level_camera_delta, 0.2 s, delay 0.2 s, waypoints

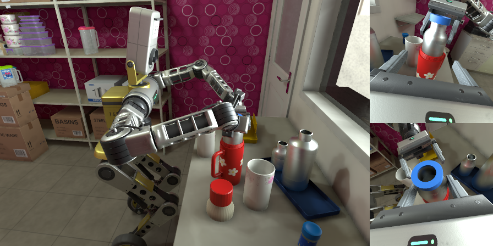R 165 369 701, 31 57 76, 92 0 -38, 71. L 181 404 784, -14 15 -98, -99 0 14, 110. Base. Camera 1340, -1 44 90, 100 2 0

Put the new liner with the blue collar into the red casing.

R498532500500500500490 L499499500 B500500500
